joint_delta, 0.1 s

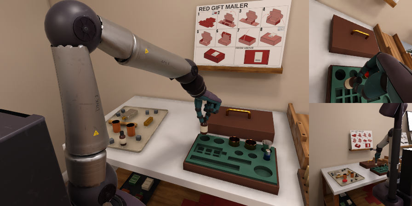R joints 14 6 -8 109 -9 29 16, 491 -173 157, 0 1 -100, 85 -52 -1, 5, tips 15 32 124, 16 59 125, 7 45 63, -10 43 56, -22 42 51. Torso joints 568. Base. Camera -203 -313 521, 82 42 -39, 42 -90 -7

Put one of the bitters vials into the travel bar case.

R609543494448646501283495t501511497i502489496m500500500r500500500l500500500 B500500500
